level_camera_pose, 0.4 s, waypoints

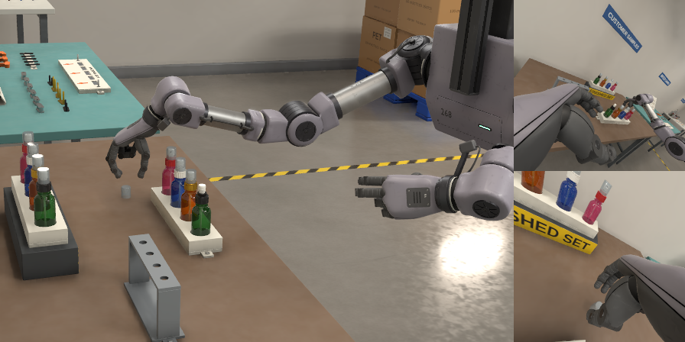R -271 707 1856, 1 100 1, -100 1 4, 38, tips 15 20 124, 23 73 125, 5 73 125, -11 40 66, -27 38 60. L 262 536 1406, -26 34 90, 96 0 27, 63, tips 15 -8 125, 24 -86 125, 5 -86 126, -11 -40 66, -27 -38 59. Base. Camera 787, 2 35 94, 100 -5 0
R432677714501600501400501504038t500500500i500500500m500500500r500500500l500500500 L566634601474534590596500527063t500500500i500500500m500500500r500500500l500500500 B500500500

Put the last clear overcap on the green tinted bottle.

R429686722500600500401500512038r500501499 L566634601475534590596500527063i500499500r500499500l500500499
